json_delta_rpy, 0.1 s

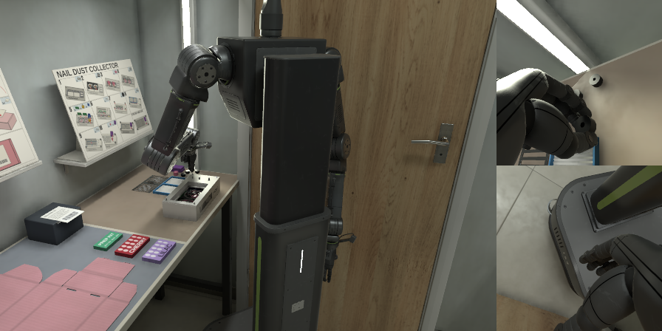R 0 -291 511, 29 -49 -82, -41 71 -57, 81, tips 13 -10 103, 18 89 104, 3 90 105, -11 90 102, -24 88 86. L 499 87 820, 1 0 -100, -96 29 -1, 13, tips 13 -27 105, 20 -54 106, 5 -53 105, -9 -35 47, -18 -35 43. Base. Camera -882 588 1400, 81 -46 -36, -48 -88 2

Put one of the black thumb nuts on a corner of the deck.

{"left": {"position": {"x": -11.8, "y": 4.4, "z": 6.4}, "rotation": {"roll": 0.0, "pitch": -0.2, "yaw": 3.7}, "grip": 0.00}}
